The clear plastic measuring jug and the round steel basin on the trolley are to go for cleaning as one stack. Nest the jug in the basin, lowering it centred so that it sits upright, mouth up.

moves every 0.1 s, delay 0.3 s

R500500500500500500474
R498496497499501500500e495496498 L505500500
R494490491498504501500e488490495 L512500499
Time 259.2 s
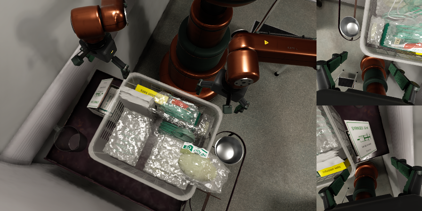C573 R454691345500600500412500548138e461655429 L555697314500600500412500548138e642637332

R486481480496508502500e476479490 L526500498
R479471468494513504500e466466484 L540499496
R473465457492517506500e461456478 L553499495
R470460450491520507500e468454472 L562500495
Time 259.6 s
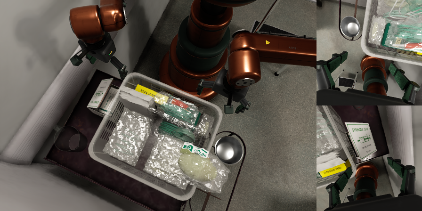C573 R453689343499600499414500551113e458653428 L557697313500600500412500548138e645637333

R500501501500500500500 L491500501
hold
R500500499
L482499501
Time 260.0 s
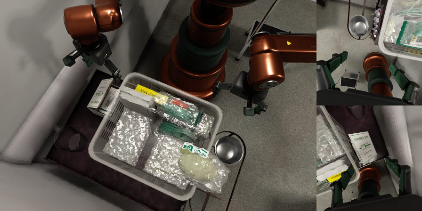C573 R451686340497600496416500555112e455649426 L573697312500600500412500547138e658633337

R501500500
R503497496498501501500e498498499 L501499501
R507491480493505504500e495492494 L508499500
R510483460488509507500e498489484 L518500498
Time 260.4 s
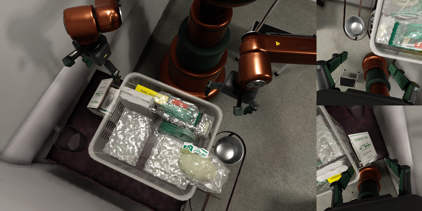C573 R451686339497600497416500555112e455649426 L563697313500600500412500548138e649636334

R507472445485513511500 L534500497
R499465437484515512500 L548500496
R487461437486518512500 L561500495
R476458439487521511500 L568499495
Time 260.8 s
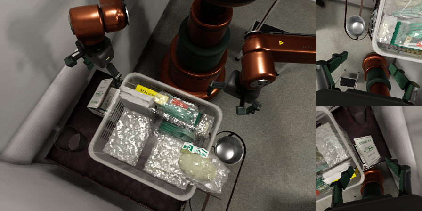C573 R452683333492599490419500559112e454648425 L565697312500600500412500548138e651635334

R466458444490523510500 L570499494
R458459447492525509500 L570499495
R452460450494525508500 L571500495
R450462452495526508500 L572500494
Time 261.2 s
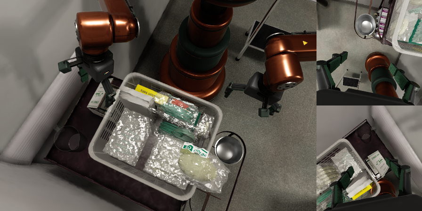C573 R447670312475595479435500576112e457639409 L586697310500600500412500548138e670627341

R450464454495525507500 L573500494
R453468457496524507500 L572499494
R458473462497521506500 L569499495
R465478468498517505500 L564499495
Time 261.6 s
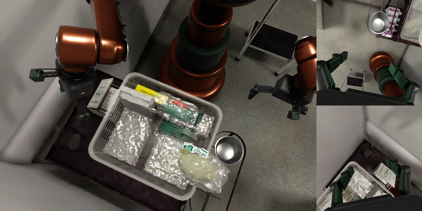C573 R432659296463591483457500590112e461624393 L608697308500600500412500548138e686615349

R474483477498512503500 L553499496
R482488485498508502500 L540499497
R489493492 L524499498
R493497496499502501500
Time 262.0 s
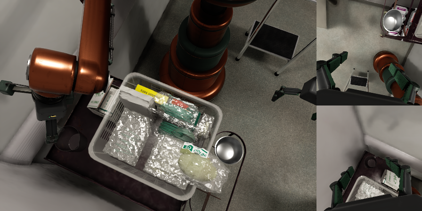C573 R420651286455589490476499597112e470604378 L628697306500600500412500548138e696601356

hold
hold
hold
hold
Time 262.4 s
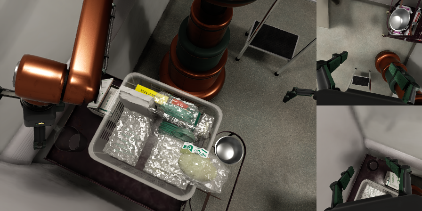C573 R418650284454588490480500598112e474597375 L634697305500600500412500548138e698596358

hold
R499503501e499504500 L500503501e500501500
R499508501e501509500 L500508501e500506499
R500515501e502517499 L500515501e500512499
R500522500e503523498 L500522500e500520499
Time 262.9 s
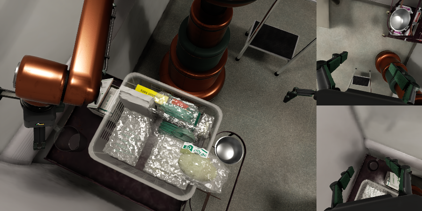C573 R418650283454588490480500598112e475597375 L634697305500600500412500548138e698596358

R500529500e503529498 L500528500e500527500
R500534500e504532498 L500533500e500531500
R500533500e503532499 L500532500e500531500
R500530500e501531499 L500529501e500528499
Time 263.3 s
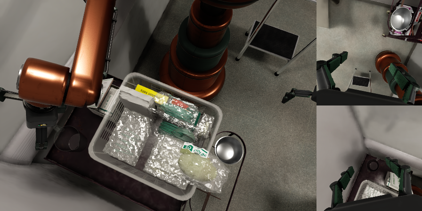C573 R418653284454588490480501598112e475601375 L634701306500600500412500548138e698599357

R500529501e500532499 L500529500e500528499
R500527501e499531499 L500526501e500525499
R500527501e499531500 L500526500e500524499
R500525500e498529499 L500525500e500523499
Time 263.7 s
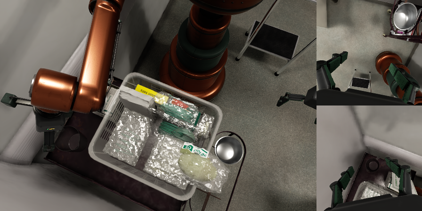C573 R418663283454588490480500598112e476611374 L634711305500600500412500548138e698609357

R500524500e498529499 L500524501e500522499
R499525501e498530499 L500524501e500522499
R499525501e498530499 L500524501e500523499
R499524501e498530499 L500524500e500522498
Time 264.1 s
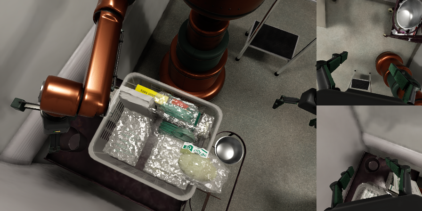C573 R418673283454588490480500598112e476622374 L634720305500600500412500548138e698618357

R500524500e498530499 L499524500e500522498
R500524500e497531499 L500524500e500522498
R500526500e497532499 L499526501e500523498
R500526501e497533499 L500525501e500523498
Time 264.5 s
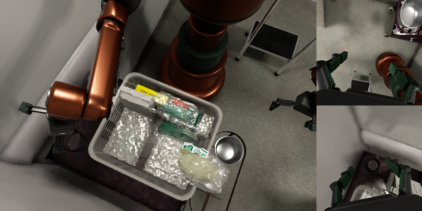C573 R418679284454588490480500598112e475629374 L634726306500600500412500548138e698623357

R500525501e498532499 L499525501e500522498
R500524501e498531499 L500524500e500521498
R500522500e498530498 L500522500e500519498
R499524500e498532498 L500524500e500520498
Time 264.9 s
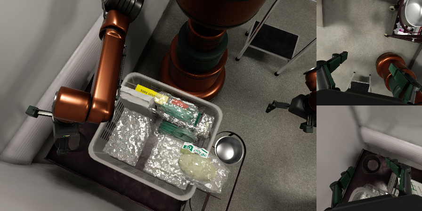C573 R418688283454588490480500598112e474642374 L634735306500600500412500548138e697632356

R500525500e498534498 L500525500e500521497
R500525501e498536498 L500525500e499521497
R500522501e498535498 L500522500e500517497
R500516501e499530497 L500516500e500511497
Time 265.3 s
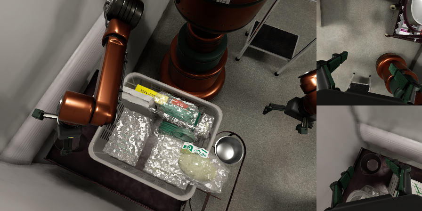C573 R418694283454588490480500598112e474649374 L634741306500600500412500548138e697636356

Re501520497
hold
hold
hold
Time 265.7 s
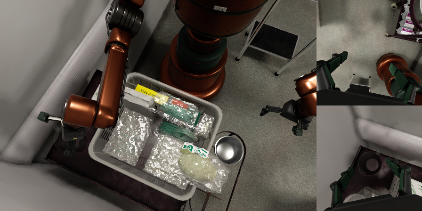C573 R418702284454588490480500598112e473661373 L634749305500600500412500548138e697642354

hold
R500501500
hold
hold
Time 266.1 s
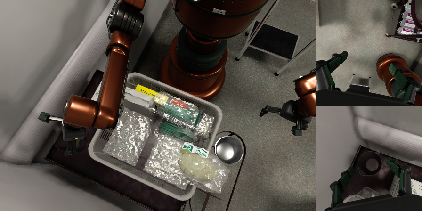C573 R418702284454588490480501598112e473662373 L634749305500600500412500548138e697642354

R498505500
R496511500
R494521500
R493528500
R492531500
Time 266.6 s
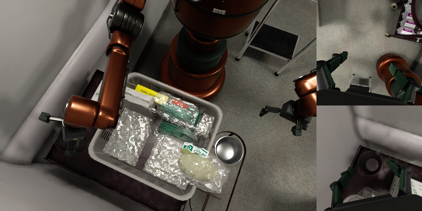C573 R418703284454588490480500598112e474662373 L634749305500600500412500548138e697642354

R492530499500500500500
R494524499
R495518499
R497511500
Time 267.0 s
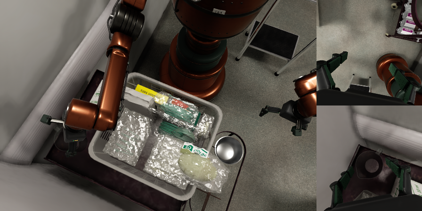C573 R416709283454588491480500598112e474662373 L634749305500600500412500548138e697642354

hold
R499502500
hold
hold
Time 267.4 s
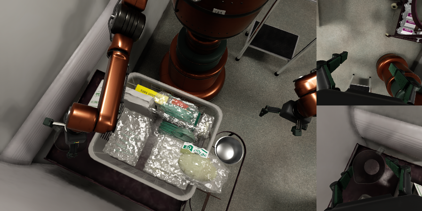C573 R414716283454588491480500598112e475662372 L634749305500600500412500548138e697642354

hold
R500500500500500500478
hold
hold
hold
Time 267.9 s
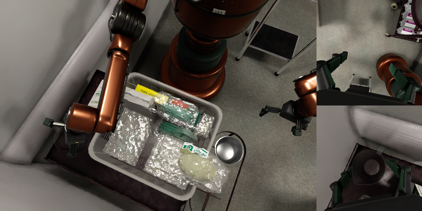C573 R414717283454588491480500598112e475662372 L634749305500600500412500548138e697642354

hold
hold
hold
R500500501500500500494
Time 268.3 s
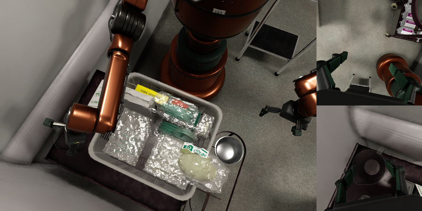C573 R414717283454588491480500598094e475662372 L634749305500600500412500548138e697642354

R500497501
R502491501
R504481501
R508469500
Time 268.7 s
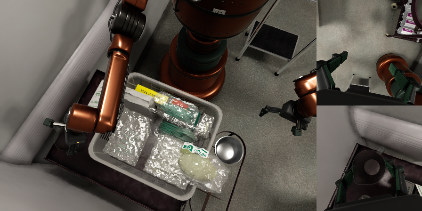C573 R414717283454588491480500598094e475662372 L634749305500600500412500548138e697642354

R512459501
R516451501
R517451502
R515458502
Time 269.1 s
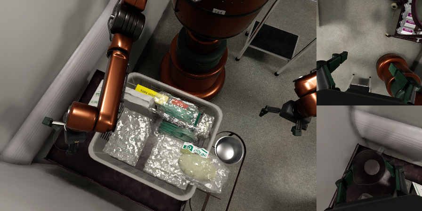C573 R415713283454588490480500598094e474662373 L634749305500600500412500548138e697642354

R511470501
R506482501
hold
hold
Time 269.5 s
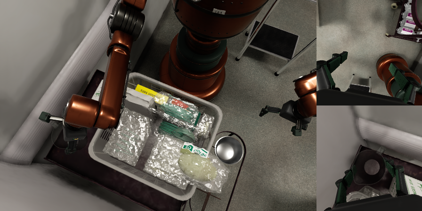C573 R420697283454588490480500598094e474660372 L634749305500600500412500548138e697642354

hold
hold
R499491499
R498481498
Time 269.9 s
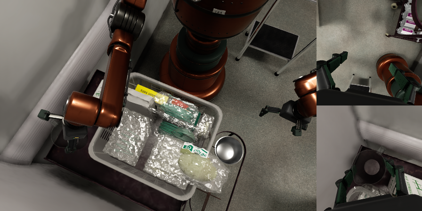C573 R421694283454588491480500598094e475660372 L634749305500600500412500548138e697642354

R498465495
R499451492500498500500
R504439488500496500500
R511431485500493500500
R521430483500492500500
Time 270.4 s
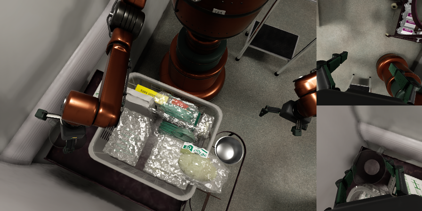C573 R421690283454588491480500598094e475656371 L634749305500600500412500548138e697642354

R530431482500490500500
R540436482500490501500
R547440483500489501500
R553445484500489500500
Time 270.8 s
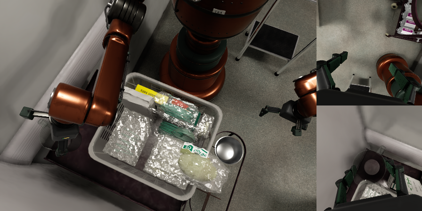C573 R424668278455588488474500597094e478637366 L634749305500600500412500548138e697642354

R557449486500489500500
R562454488500489500500
R565458489499489500500
R569462490500488500500
